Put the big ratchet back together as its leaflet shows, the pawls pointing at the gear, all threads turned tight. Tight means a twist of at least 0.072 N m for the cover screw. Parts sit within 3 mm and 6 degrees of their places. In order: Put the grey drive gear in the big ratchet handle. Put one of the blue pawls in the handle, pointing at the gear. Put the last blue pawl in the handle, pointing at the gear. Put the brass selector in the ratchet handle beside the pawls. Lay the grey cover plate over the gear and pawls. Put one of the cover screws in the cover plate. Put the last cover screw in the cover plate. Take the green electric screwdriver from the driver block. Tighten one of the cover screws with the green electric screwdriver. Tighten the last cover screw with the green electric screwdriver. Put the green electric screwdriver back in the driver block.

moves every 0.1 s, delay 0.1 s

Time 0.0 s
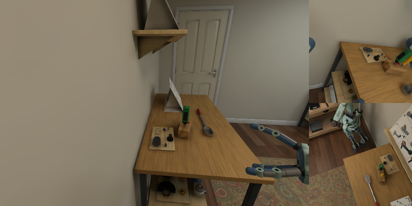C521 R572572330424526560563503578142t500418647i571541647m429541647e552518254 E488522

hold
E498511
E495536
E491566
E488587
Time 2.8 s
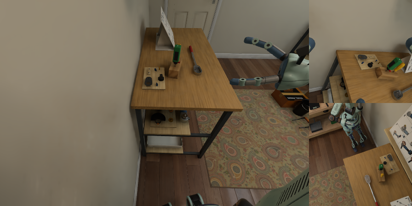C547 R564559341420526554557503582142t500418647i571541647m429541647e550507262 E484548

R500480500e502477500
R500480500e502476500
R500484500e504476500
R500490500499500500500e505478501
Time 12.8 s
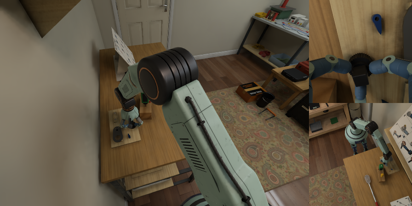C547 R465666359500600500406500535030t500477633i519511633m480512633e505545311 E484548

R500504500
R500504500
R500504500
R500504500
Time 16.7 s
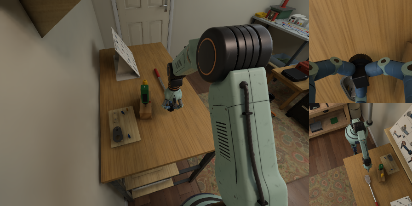C547 R523651381499600499411500546018t500483632i514508632m485510633e535534313 E484548

R513512545501502500500
R504513539501502500500
R500514527
R499515516
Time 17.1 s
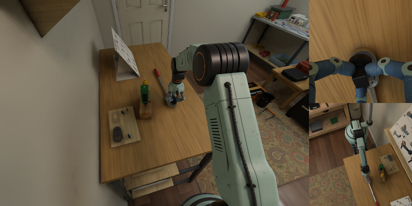C548 R527657400500600499413500549018t500483632i514508632m485510633e537550327 E484548

R499509507i492497495
hold
hold
hold
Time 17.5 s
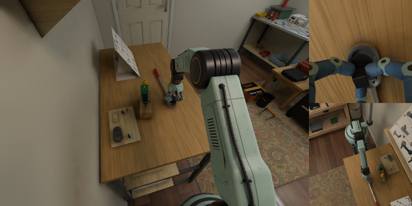C547 R527659402500600500413500549018t500483632i513508632m485510633e537552328 E484548

R500500500
R499502500501501500500
R499503499502502499500
R498504499503501499500
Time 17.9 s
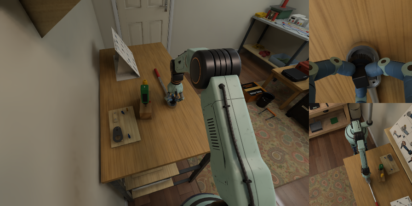C547 R527660402500600502413500550018t500483632i513508632m485510633e536552328 E484548

R498504500503501500500
R498504500502501500500
R499504500
R499505500
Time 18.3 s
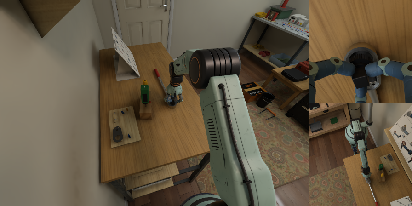C547 R526662402501600505414498551018t500483632i513508632m485510633e536552328 E484548

R500505500
R500505500i493497496m510493493
R500504500
R500504500
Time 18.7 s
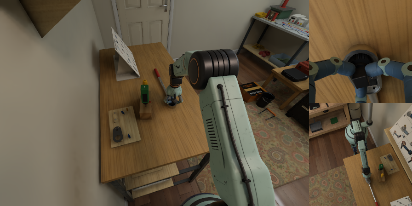C547 R526665402501600504414498551018t500483632i513508632m485510633e536553329 E484548

R500504500
R500505500
R500505500
R500505499
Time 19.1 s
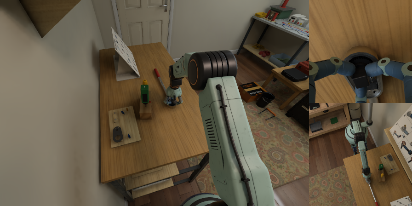C547 R526667402501600505414498551018t500483632i513508632m485510633e536555330 E484548

R500504499
hold
R500499500
hold
hold
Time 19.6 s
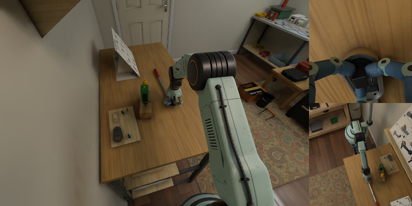C547 R526668402501600504414498551018t500483632i513509632m485510633e536555330 E484548

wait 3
R500500500t500505497i495497497m508494494
Rt500502499i498499499m503498498
Rt500499500i501501500m499501500
Rt500497500i503502500m497502500
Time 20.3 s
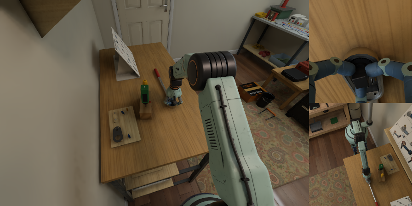C547 R526668402501600505414498551018t500483632i513509632m485510633e536555330 E484548

Rt500496500i504502500m497502500
hold
Ri503501500m499500500
hold
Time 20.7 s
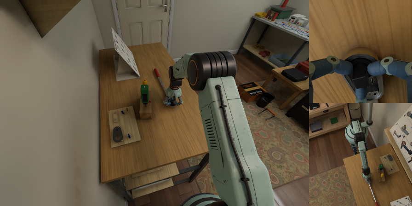C547 R526668402501600505414498551026t500479632i517511632m482512633e536555330 E484548

hold
hold
Ri501500501m499499500
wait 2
R500491500t500502500i498499499m503498498
R499481499499501500500t500504499i495497497m506497497
R498474495498504501500t500501500i498498499m503499499
